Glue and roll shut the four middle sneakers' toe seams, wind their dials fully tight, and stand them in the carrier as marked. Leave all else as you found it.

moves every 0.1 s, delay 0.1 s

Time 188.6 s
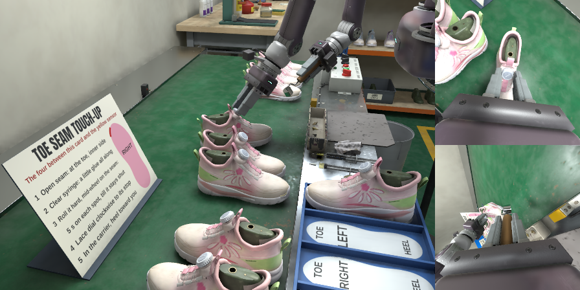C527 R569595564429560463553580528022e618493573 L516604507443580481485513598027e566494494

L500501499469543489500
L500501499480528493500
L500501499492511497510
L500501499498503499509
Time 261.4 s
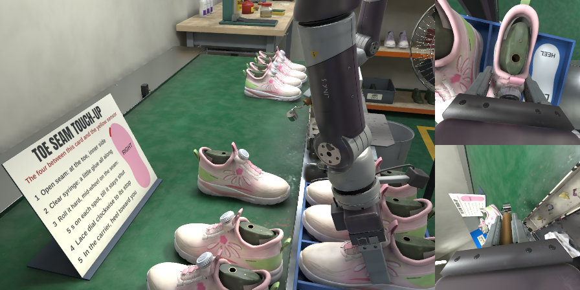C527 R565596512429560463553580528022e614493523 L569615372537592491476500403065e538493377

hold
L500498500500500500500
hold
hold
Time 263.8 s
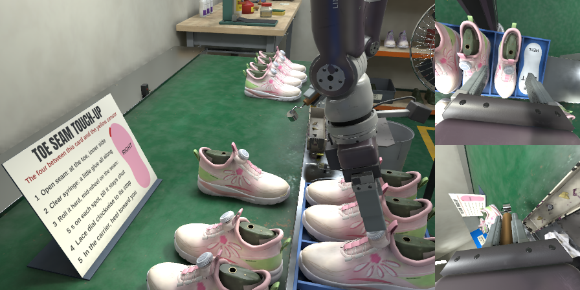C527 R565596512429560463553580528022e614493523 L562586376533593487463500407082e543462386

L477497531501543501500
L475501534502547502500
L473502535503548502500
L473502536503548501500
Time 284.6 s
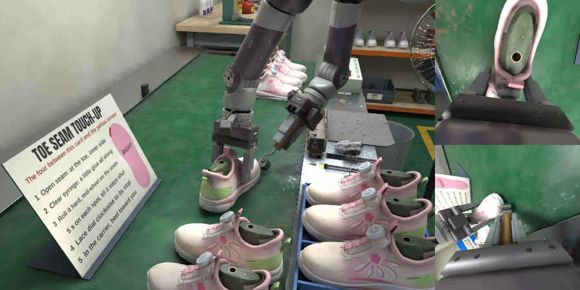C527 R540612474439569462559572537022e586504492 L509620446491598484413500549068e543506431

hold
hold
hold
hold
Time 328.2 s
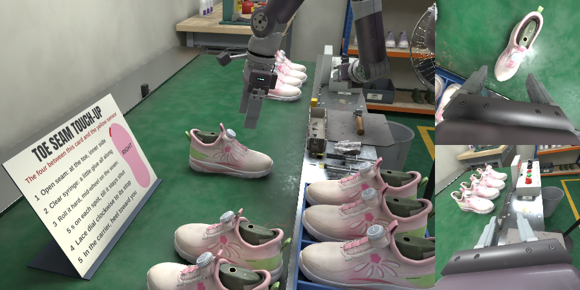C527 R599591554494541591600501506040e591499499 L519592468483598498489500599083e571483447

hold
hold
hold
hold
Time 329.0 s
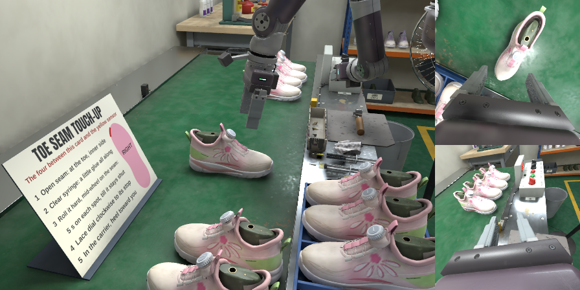C527 R598591554493541591600501507040e591499499 L520592467483598498489500599083e571483447

R492502491496497503500 L496499491501496502460
R482506483491493507500 L491499482501491504460
R466512467482488512500 L485499468503485507460
R456515452474484515500 L480498456505479510460
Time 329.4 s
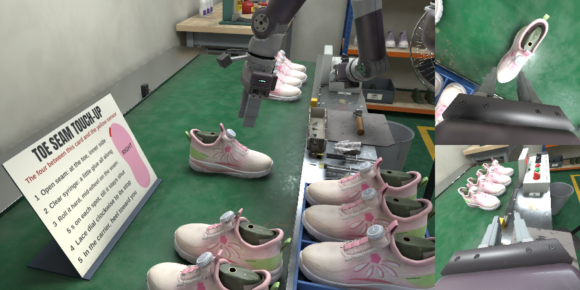C527 R592593549484548586599509514030e593496496 L517592462479598497480498598026e570482443

R455515437469481515500 L479497450507476511489
R461513428467480512500e520478492 L482497451509476510500e494497483
R472511422467480506500e521479493 L488498454511476508500
R483507423468481502500e520481495 L492497459512478507500e496498481
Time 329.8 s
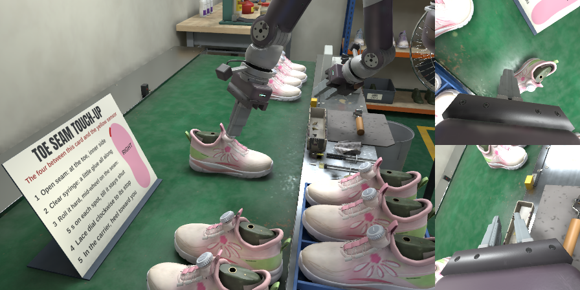C527 R575599522454572551589536529030e600487491 L508592443467594499449483585000e566480431

R495504439476485498500 L497498470510483504500e496497478
R503501459484490496500 L500498481508489502500
R505501470488492496500e501492499 L500498486506491502500e498499493
R505501472489492496500 L503499488506492501500
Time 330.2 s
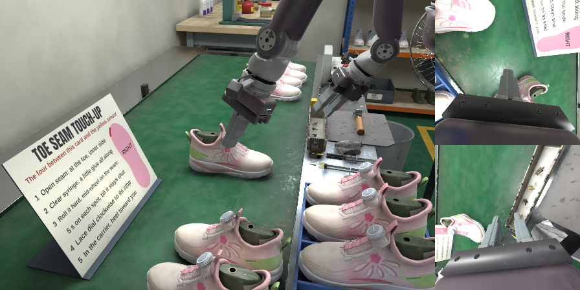C527 R573600499449584518584544533030e604482489 L507592431462592504433469567000e565478423

R506500472490492496500 L504499489507493501500
R513499464489490493500 L507499485510489500500
R524499452486486488500 L512499480515484498500
R534499450487483484500 L520499478520481496500
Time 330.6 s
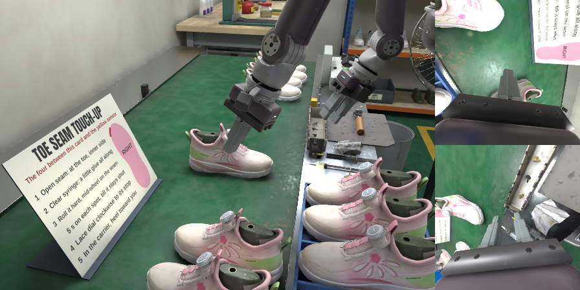C527 R576601485455589499583542538030e607479487 L508591425460591510424461552000e565477415

R539498457492483482500 L526499480522480493500
R540498470497483482500 L531498484522480491500
R539499482502483483500 L535497488523480488500
R532499494507483485500 L540496492524480485500
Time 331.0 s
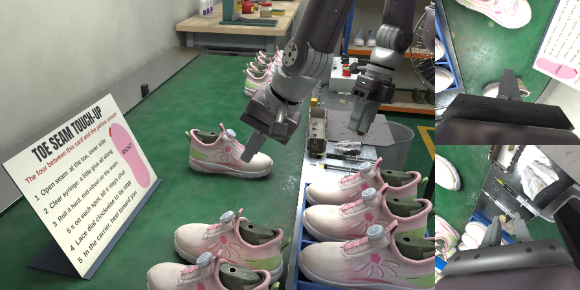C527 R592600469480597484580525554030e610475482 L519591417464589527410460515000e567474403

R526500502511484488500 L545494494524481482500
R517502508514484493500 L549491497523481479500
R508503511516484498500e531510506 L552488499523481477500e506497484
R498502511516485503500e527513504 L552486502522483477500
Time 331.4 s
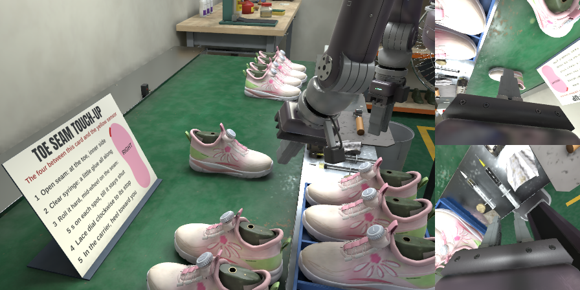C527 R601601469496600499567503574030e616476480 L538587415477584549404487477000e571471390

R486501510516485508500e515512495 L547486503519486478500
R475500502514485512500e508512490 L534489503514490483500e504500488
R467499493511485516500e505512486 L519493502508495489500
R465500485507485519500e505514486 L509497501504498495500e501500496
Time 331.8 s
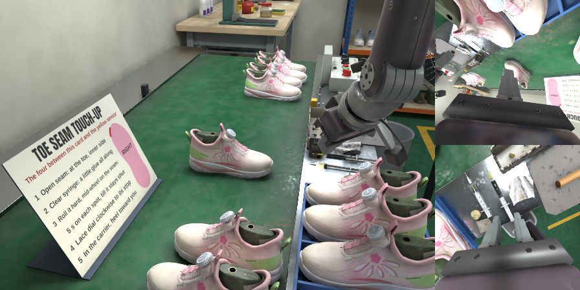C527 R594601472482597518550493587030e620481477 L555582416488575565411521460000e574470383

R465501479504485519500e505516487 Le500502498
R473506479501488516500e503520489 Le500501498
R484516484500492511500e500524490 Le500501499
R493524491499496506500e496527490 Le500499500
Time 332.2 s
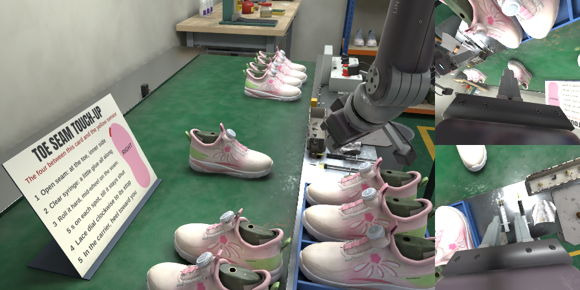C527 R580603463456588518534498594030e621489471 L556582415490574566412524460000e574470382

R498528497499498502500e493526489 Le500499500
R501526501e491522490
R502519502
R503510501
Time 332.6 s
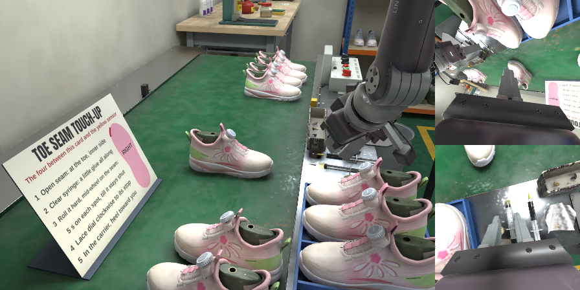C527 R579614462453587516531499595030e618498467 L556582415490574566412524460000e575470383

R502503501
hold
hold
hold
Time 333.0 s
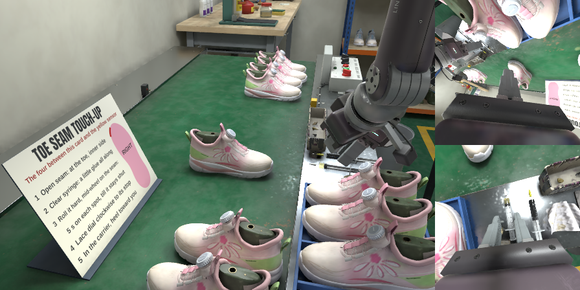C527 R579616462453587516531500595030e618499467 L556582416490574566411524460000e575470383

hold
L501499502
R502500502 L502499503
hold
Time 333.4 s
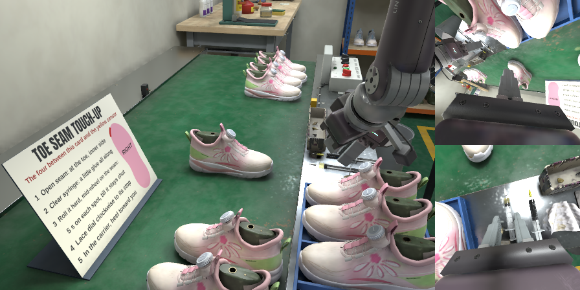C527 R579616462453587516531500595030e618499468 L556582416490574566411524460000e574470383

hold
hold
hold
R500501502
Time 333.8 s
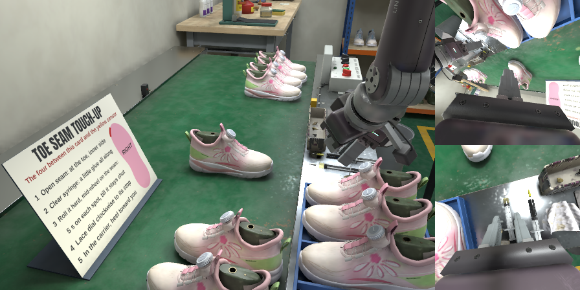C527 R579616462453587516531500595030e618499468 L556582416490574566411524460000e574470383

R500502502e496502496
R501503502
R501502501
R501503501
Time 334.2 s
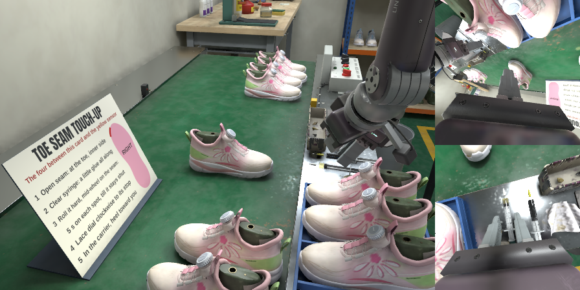C527 R579617463453587516531500595030e617500467 L556582416490574566411524460000e574470383

R501503501e498502497
R501503501e496503495
R501504501e496504495
R501505501
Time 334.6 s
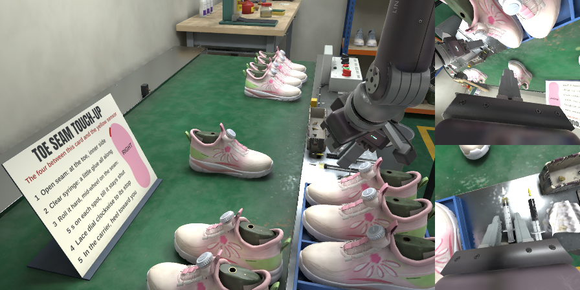C527 R579619463453587516531500595030e616502465 L556582416490574566411524460000e574470383

R501505501
R501505501
R501505501
R501505500
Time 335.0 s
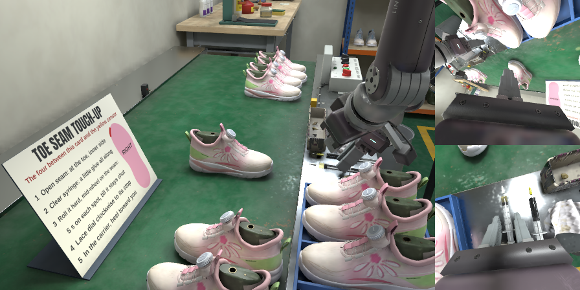C527 R579622463453587516531500595030e615504465 L556582416490574566411524460000e574470383

R501505501
R501505500
R501505501
R501499501
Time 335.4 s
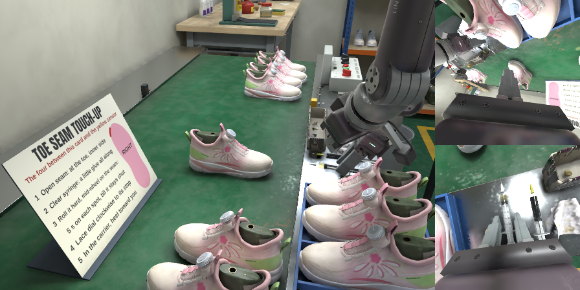C527 R579624463452586516531500595029e615506465 L556582416490574566411524460000e574470383

hold
hold
hold
hold
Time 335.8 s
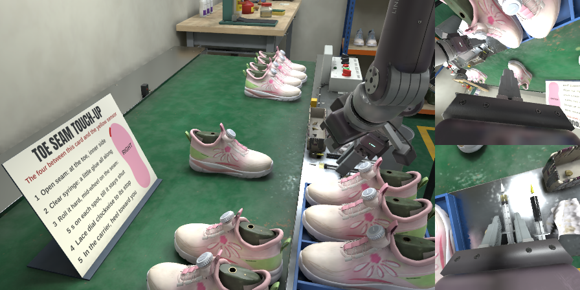C527 R579623463453587516531500595030e615506465 L556582416490574566411524460000e574470383

hold
hold
R501498501500500500470
hold
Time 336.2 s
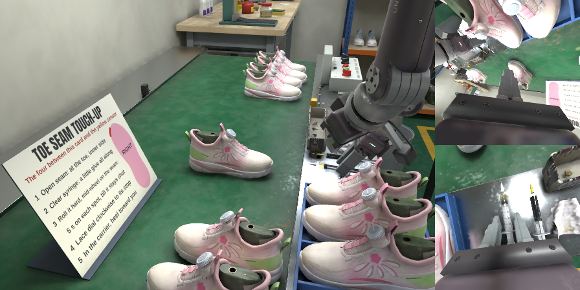C527 R579623463453587516531500595030e615505465 L556582416490574566411524460000e574470383

hold
hold
hold
hold
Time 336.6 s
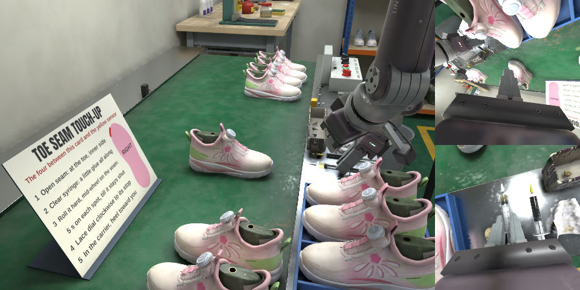C527 R579623463453587516531500595016e615505465 L556582416490574566411524460000e574470383

hold
hold
hold
R501497500
